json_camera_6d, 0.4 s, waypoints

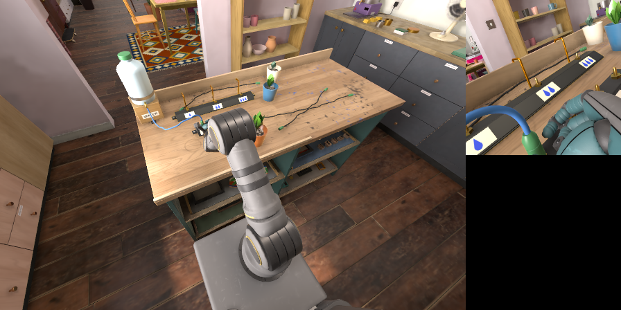R -147 -153 870, -70 -19 69, 63 -61 48, 13, tips 15 22 90, 14 57 91, 5 37 62. Base. Head -25 52. Camera 631, 0 -61 -79
{"arm": {"position": [-0.147, -0.153, 0.870], "rotation": [-0.331, -0.769, -0.547, 0.634, -0.611, 0.475], "gripper": 0.013, "thumb": [0.015, 0.022, 0.090], "index": [0.014, 0.057, 0.091], "middle": [0.005, 0.037, 0.062]}, "base": [0.000, 0.000, 0.000], "head": [-0.438, 0.909]}

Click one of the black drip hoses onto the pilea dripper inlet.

{"arm": {"position": [-0.026, -0.242, 0.825], "rotation": [-0.639, -0.732, -0.238, 0.535, -0.644, 0.547], "gripper": 0.013, "thumb": [0.014, 0.022, 0.090], "index": [0.014, 0.057, 0.091], "middle": [0.005, 0.037, 0.062]}, "base": [0.000, 0.000, 0.000], "head": [-0.437, 0.909]}
